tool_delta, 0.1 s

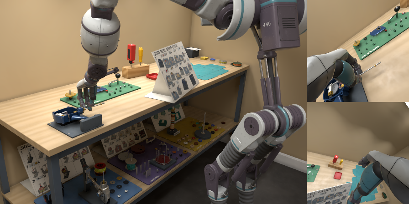R 166 18 1770, 0 100 0, -43 0 90, 119, tips 21 -14 152, 30 130 154, 6 130 155. L -291 530 1258, 0 100 0, 74 0 -67, 3, tips 22 -46 153, 34 -70 154, 9 -69 154. Base. Camera 584, 1 37 93, 100 -3 0

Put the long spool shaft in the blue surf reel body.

R500500500t500500500 L500500500500500500502t500501500i500499500m500499500 B500500500
